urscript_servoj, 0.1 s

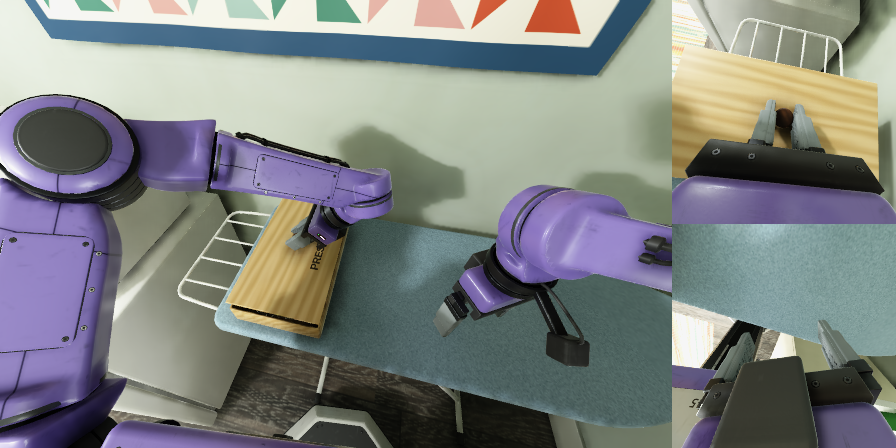R joints 148 63 58 141 -25 -104 79, 307 -188 1011, 0 0 -100, 39 -92 0, 92. L joints 127 10 57 99 62 129 109, 458 127 979, 8 67 -74, 99 -12 0, 25. Torso joints 688. Base. Camera 129 8 1402, 66 7 -74, 10 -99 0
servoj([2.5895, 1.0942, 1.0135, 2.4531, -0.4416, -1.8174, 1.3756]) # right
rq_move(5) # right
servoj([2.2102, 0.1691, 1.0017, 1.7210, 1.0740, 2.2469, 1.8991]) # left
rq_move(187) # left
set_torso([0.688])
set_base([0.000, 0.000, 0.0000])

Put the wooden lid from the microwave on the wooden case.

servoj([2.2004, 0.1745, 1.0043, 1.7303, 1.0682, 2.2394, 1.9174]) # left
rq_move(254) # left
set_base([0.000, 0.000, 0.0004])
